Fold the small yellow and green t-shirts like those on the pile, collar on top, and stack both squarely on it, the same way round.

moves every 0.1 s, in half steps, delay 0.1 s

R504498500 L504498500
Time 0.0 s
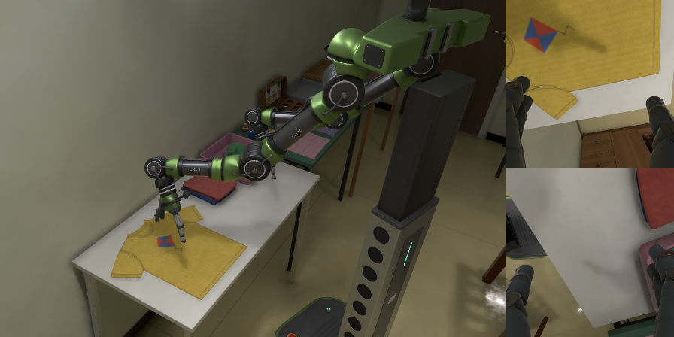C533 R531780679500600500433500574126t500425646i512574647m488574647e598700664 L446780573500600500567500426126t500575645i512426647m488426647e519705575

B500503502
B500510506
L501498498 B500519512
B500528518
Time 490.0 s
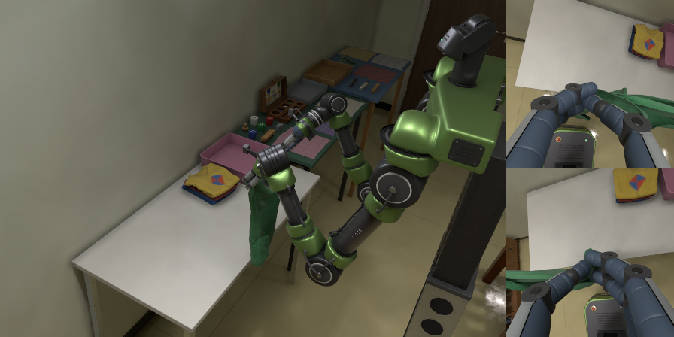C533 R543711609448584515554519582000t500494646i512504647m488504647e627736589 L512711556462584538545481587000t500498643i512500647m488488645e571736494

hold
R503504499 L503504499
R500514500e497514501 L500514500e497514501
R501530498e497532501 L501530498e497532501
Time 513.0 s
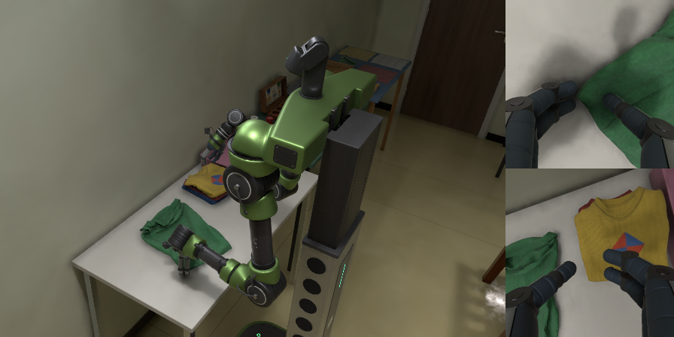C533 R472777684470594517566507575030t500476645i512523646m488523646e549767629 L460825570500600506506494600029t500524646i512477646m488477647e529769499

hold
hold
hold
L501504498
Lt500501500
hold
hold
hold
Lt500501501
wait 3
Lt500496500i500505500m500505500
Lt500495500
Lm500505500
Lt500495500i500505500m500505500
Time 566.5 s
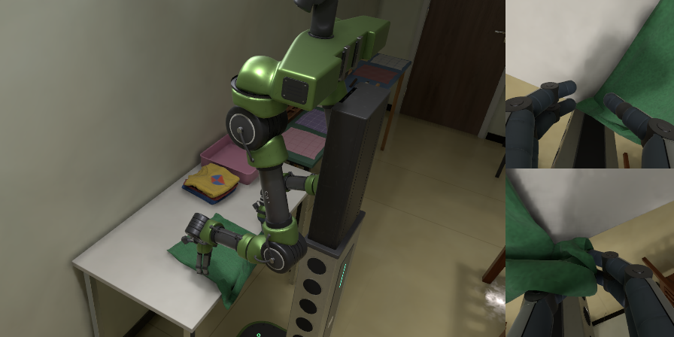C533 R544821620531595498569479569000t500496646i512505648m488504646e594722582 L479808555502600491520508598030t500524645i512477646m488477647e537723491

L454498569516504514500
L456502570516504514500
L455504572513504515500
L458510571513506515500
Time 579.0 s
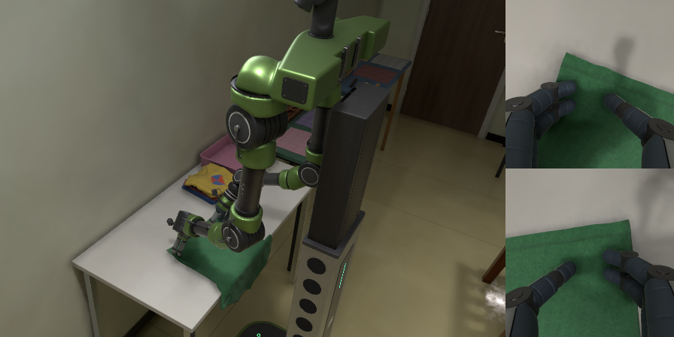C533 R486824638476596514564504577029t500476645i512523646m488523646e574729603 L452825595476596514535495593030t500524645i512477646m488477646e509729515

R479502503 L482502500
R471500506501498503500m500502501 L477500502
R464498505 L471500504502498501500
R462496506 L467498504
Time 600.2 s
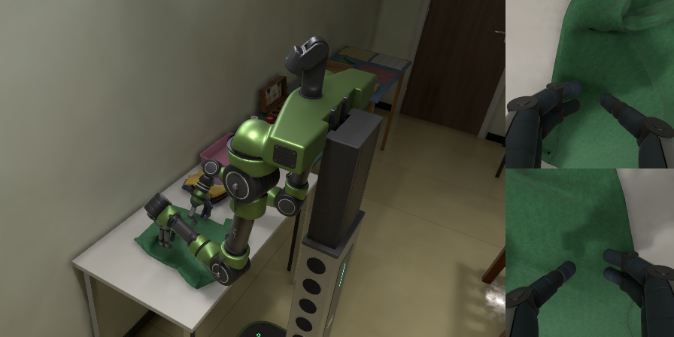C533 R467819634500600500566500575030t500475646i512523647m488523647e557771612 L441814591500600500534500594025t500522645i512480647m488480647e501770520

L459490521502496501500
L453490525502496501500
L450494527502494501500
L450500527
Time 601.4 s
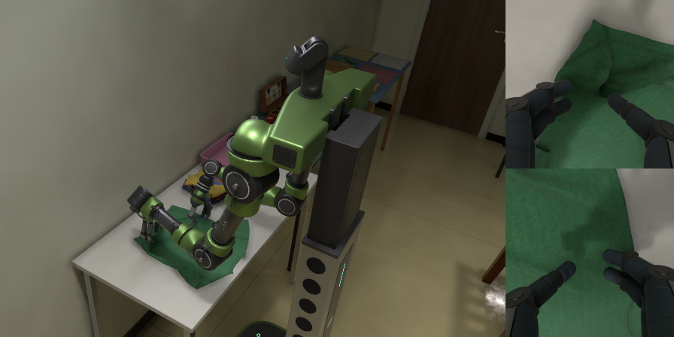C533 R467819634500600500566500575030t500475646i512523647m488523647e557771612 L423814601500600500528500596040t500529645i512472647m488472647e487766531

hold
L499500502t500495500i500505500m500505500
L497504505
L494508508t500500501i500501500m500501500
L493512510498500499500t500495499i500504499m500504499
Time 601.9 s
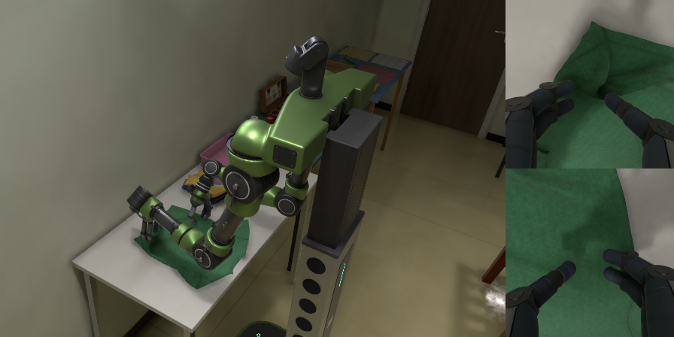C533 R467819634500600500566500575030t500475646i512523647m488523647e557771612 L423814601500600500528500596032t500525645i512476647m488476647e486766531

L494516513t500499500i500501500m500501500
L497522512t500496498i500503499m500504499
L498524508t500501500i500500501m500500501
L500524504m500499500
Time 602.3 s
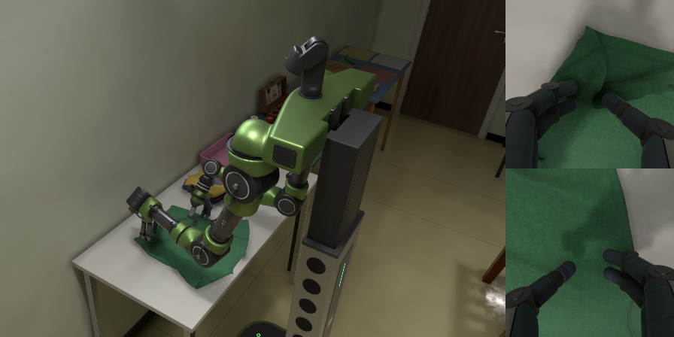C533 R467819634500600500566500575030t500475646i512523647m488523647e557771612 L422818603500600499528500596027t500523644i512478646m488478646e485765533

L501518503
L502514501
hold
hold
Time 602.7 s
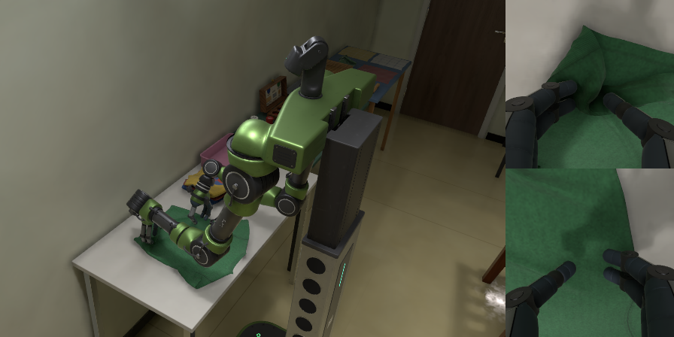C533 R467819634500600500566500575030t500475646i512523647m488523647e557771612 L422821604500600499528500596030t500524645i512477647m488477646e484765534

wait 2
Lt500499500i500503499m500501500
Lt500496500i500506499m500504500
hold
Lt500496500i500505500m500504500
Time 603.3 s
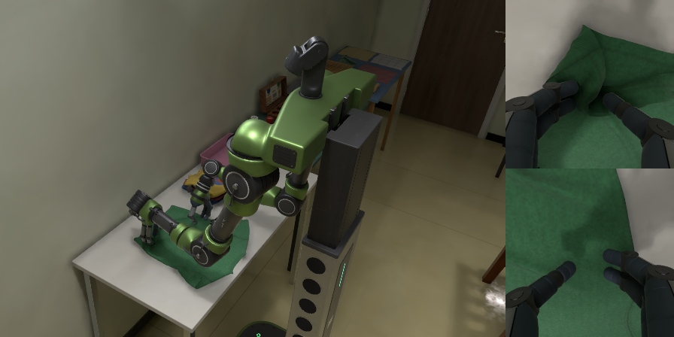C533 R467819634500600500566500575030t500475646i512523647m488523647e557771612 L422821604500600500528500596027t500523645i512480646m488478646e484765533

Lt500496500i500504500m500504500
Lt500496500i500504500m500504500
Lt500496500i500504500m500504500
Lt500496500i500504500m500504500
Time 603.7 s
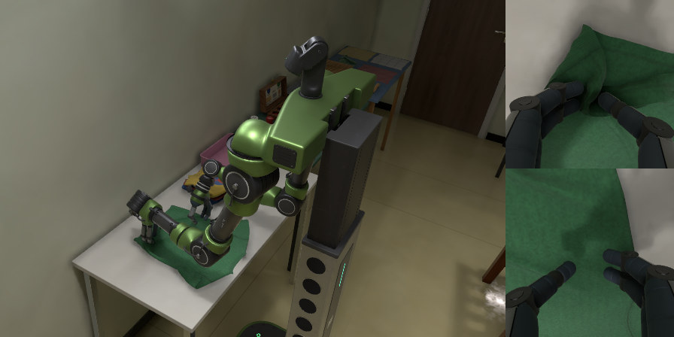C533 R467819634500600500566500575030t500475646i512523647m488523647e557771612 L422821604500600500528500596017t500518645i512485646m488483646e484765533

Lt500496500i500504500m500504500
Lt500496500i500504500m500504500
Lt500496500i500505500m500504500
Lt500496500i500505500m500505500
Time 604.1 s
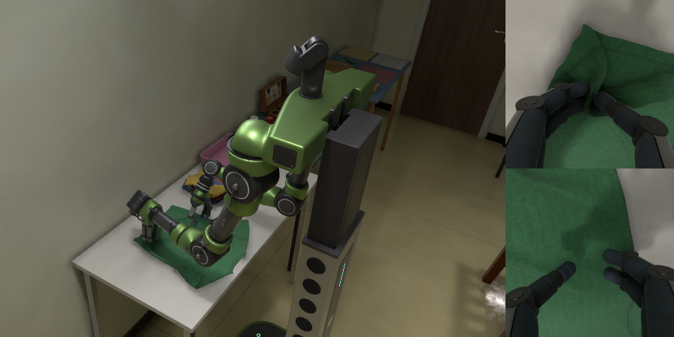C533 R467819634500600500566500575030t500475646i512523647m488523647e557771612 L422821604500600500528500596007t500513645i512490646m488487646e484765533

Lt500496500i500505500m500505500
Lt500496500i500505500m500505500
Lt500496500i500505500m500505500
Lt500495500i500506500m500505500
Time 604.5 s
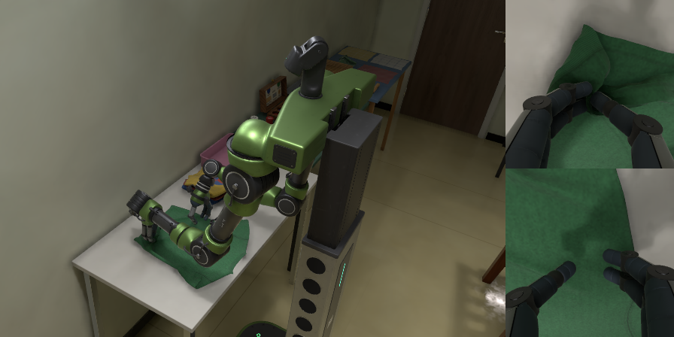C533 R467819634500600500566500575030t500475646i512523647m488523647e557771612 L422821604500600500528500596000t500509645i512494647m488492647e484765533

Lt500494500m500506500
Lt500497499i500504498m500502499
Lt500487493i500512494m500510495
Lt500478488i500519490m500517491
Lt500474485i500522488m500521489
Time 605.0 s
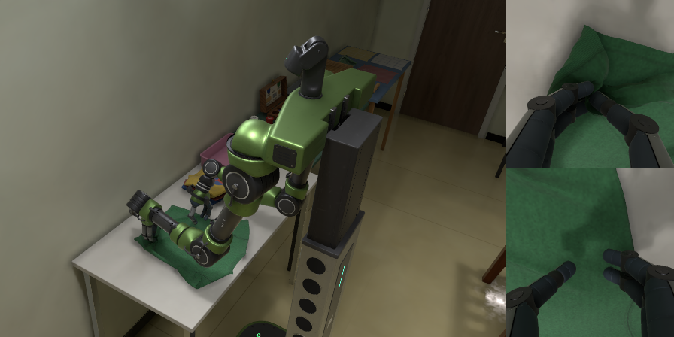C533 R467819634500600500566500575030t500475646i512523647m488523647e557771612 L422821604500600500528500596000t500507646i512496648m488495647e484765533

hold
Lm500520490
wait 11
L498498499
L495496502502498501500
L489494506501498503500
L485492508501498503500
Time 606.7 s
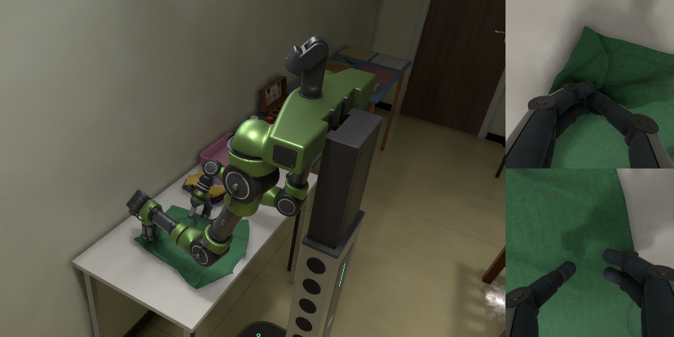C533 R467819634500600500566500575030t500475646i512523647m488523647e557771612 L421821604500600500528500596000t500507646i512496648m488496647e484764534

L481492513501498503500
L478492514503496504500
L475492517503496504500
L473494516503496504500
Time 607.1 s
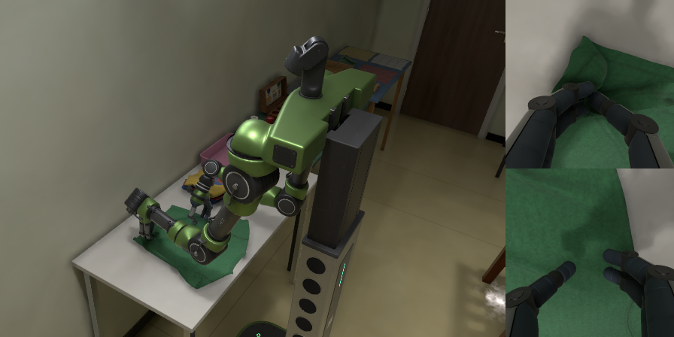C533 R467819634500600500566500575030t500475646i512523647m488523647e557771612 L418820606499600500526500596000t500507646i512496648m488496647e482763535

L473496516503496504500
L473498516503496504500
L475500517502496505500
L475504517502496505500
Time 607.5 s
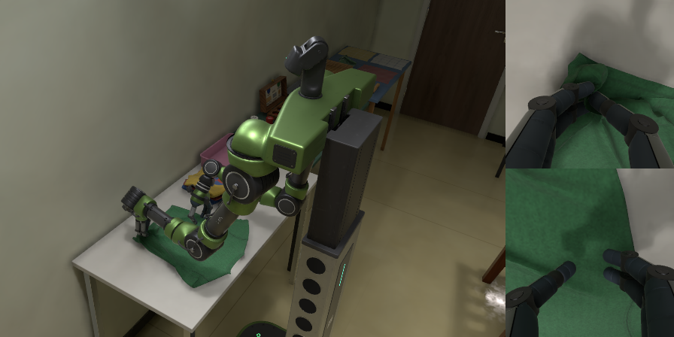C533 R467819634500600500566500575030t500475646i512523647m488523647e557771612 L413820609497600502524499597000t500507646i512496648m488496647e479761538

L475506517504498506500
L475508515505498504500
L478510514503498504500
L481510513503496504500
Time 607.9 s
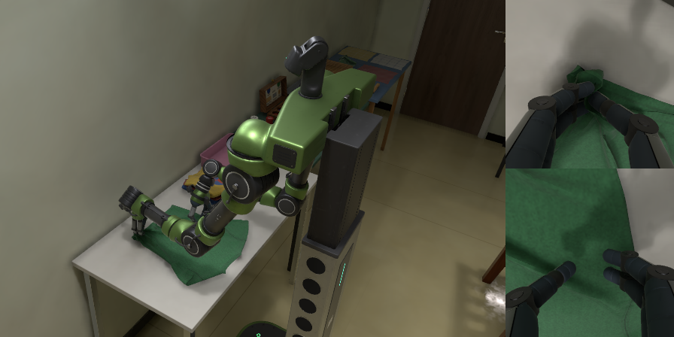C533 R467819634500600500566500575030t500475646i512523647m488523647e557771612 L409821612494600503523498597000t500507646i512496648m488496647e476760540

L487508509
L490506507
hold
hold
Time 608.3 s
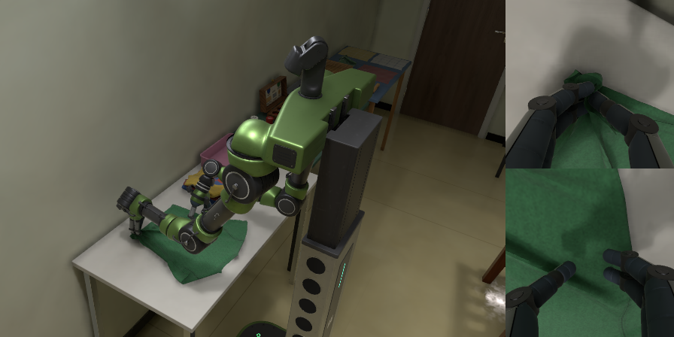C533 R467819634500600500566500575030t500475646i512523647m488523647e557771612 L406822614493600504521497598000t500507646i512496648m488496647e474758541

hold
hold
L500498496
L497500492499502502500
L495500487499504502500
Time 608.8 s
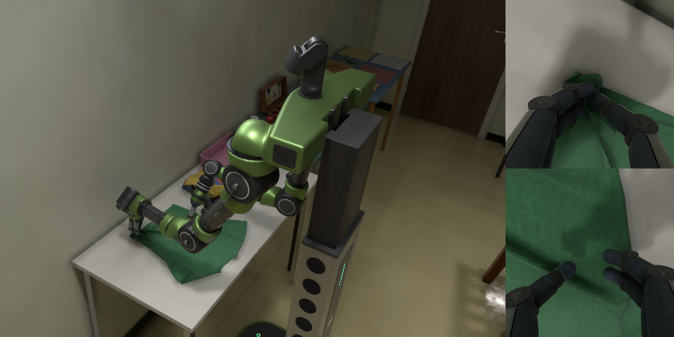C533 R467819634500600500566500575030t500475646i512523647m488523647e557771612 L405823614493600504521497598000t500507646i512496648m488496647e474758542

L491500481499506502500
L489498475502506501500
L489498473500506500500
L489498473500506500500
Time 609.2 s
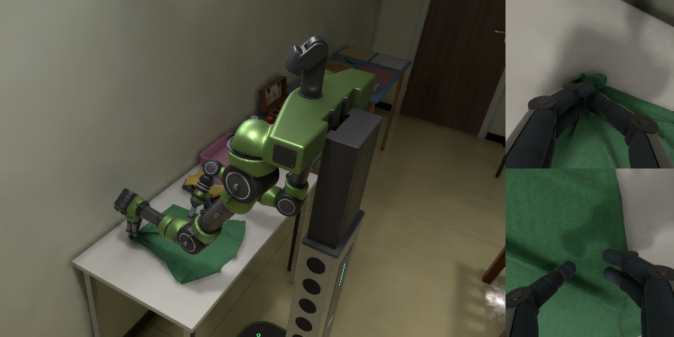C533 R467819634500600500566500575030t500475646i512523647m488523647e557771612 L403823611492600505524497597000t500507646i512496648m488496647e473758540

L489498475500506500500
L491500481500506500500
L494500484
hold
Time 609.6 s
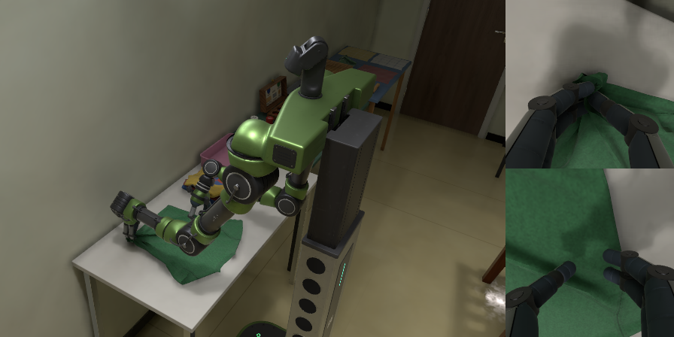C533 R467819634500600500566500575030t500475646i512523647m488523647e557771612 L402823607492600505527497596000t500507646i512497648m488496647e472758539

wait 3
Lt500479487i500518490m500516491
Lt500494494i500502496m500501496
Lt500513499i500490498m500489499
Lt500516500i500483500m500482500
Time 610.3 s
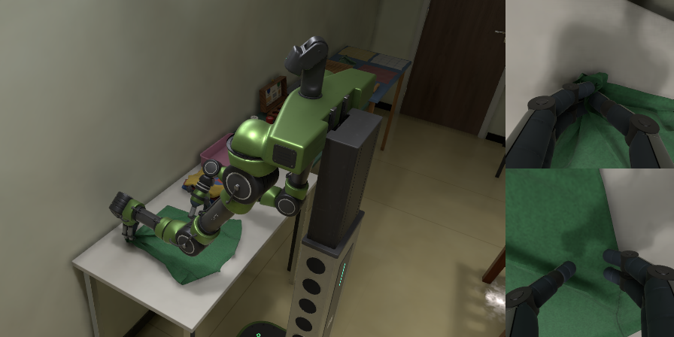C533 R467819634500600500566500575030t500475646i512523647m488523647e557771612 L401823606492600505528498596000t500507645i512496647m488496646e472758539

Lt500521502i500477501m500478502
Lt500511501i500485501m500486501
Li500493500m500494500
Lm500499500
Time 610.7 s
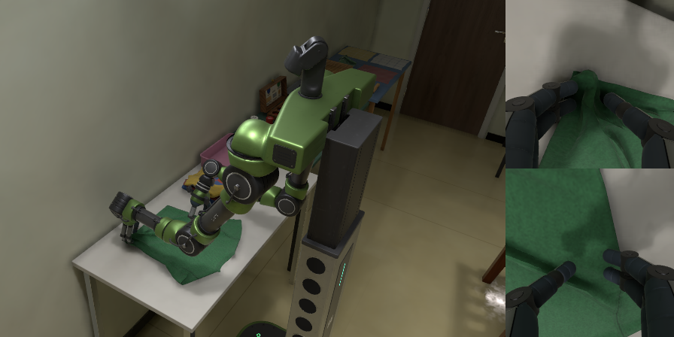C533 R467819634500600500566500575030t500475646i512523647m488523647e557771612 L401823606492600505528498596033t500526645i512476647m488476647e472758539

Lt500499500
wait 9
L501492498
L500482500501502503500
L501470498
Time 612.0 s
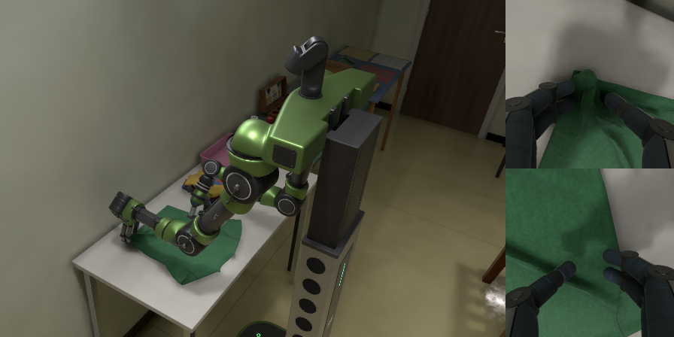C533 R467819634500600500566500575030t500475646i512523647m488523647e557771612 L401822606492600505528498596034t500526645i512475647m488475647e472758539

L500460496501500503500
L499450493501500503500
L501444487502500505500
L503446484
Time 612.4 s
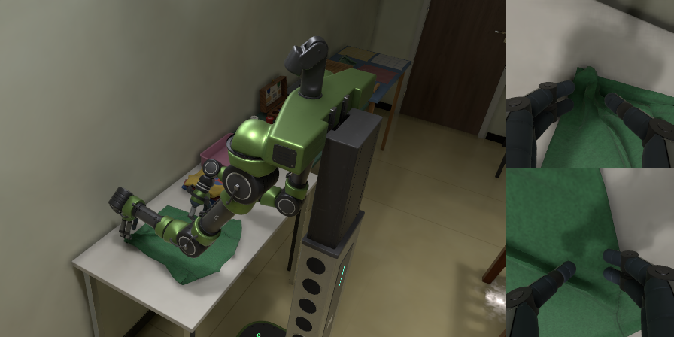C533 R467819634500600500566500575030t500475646i512523647m488523647e557771612 L401816606490599505528497596034t500526645i512475647m488475647e473759538

L505452480503500504500
L504462482503500504500
L502472486
L502484490
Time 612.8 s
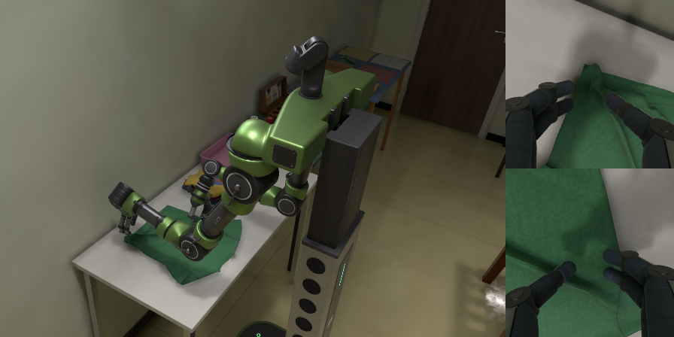C533 R467819634500600500566500575030t500475646i512523647m488523647e557771612 L401808603488599507528497596034t500526645i512475647m488475647e475761536

hold
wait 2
R504494491t500496500i500504500m500504500
R508488484500502500500i500505500m500505500
R514482471t500496500
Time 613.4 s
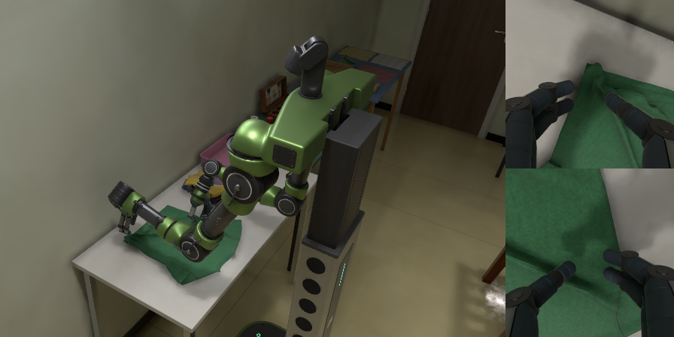C533 R467819634500600500566500575032t500475646i512524647m488523647e557771612 L401807602488599507529497596034t500526645i512475647m488475647e476761535

R517478459500504500500
R523478447500504500500
R528482440500504500500
R533488434500504500500
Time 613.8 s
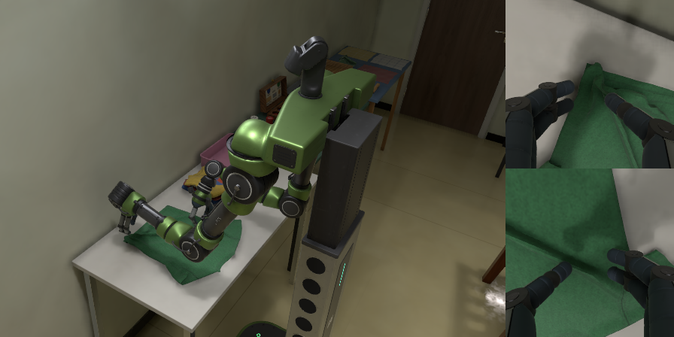C533 R469816628500600500568500574039t500471646i512528647m488528647e561771609 L401807602488599507529497596034t500526645i512475647m488475647e475761535

R534494432500504500500
R537500431
R537502431500502500500
R538504432500502500500
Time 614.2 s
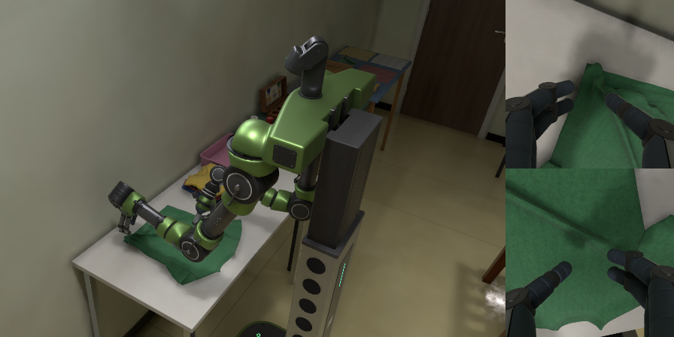C533 R475814617500600500569500572040t500471646i512528647m488528647e570771607 L401807602488599507529497596034t500526645i512475647m488475647e475761535

R538504432
R540506433500502500500
R538506432
R538508434
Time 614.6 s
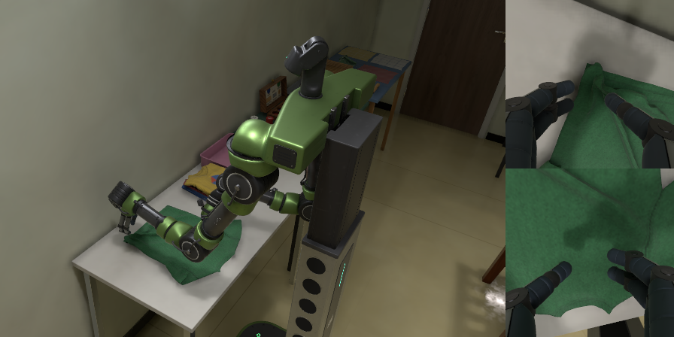C533 R481815605500600501570499572040t500471646i512528647m488528647e578771606 L401807602488599507529497596034t500526645i512475647m488475647e475761535

R538510434497502501500
R538516434
R536520437
R529528447500500500500
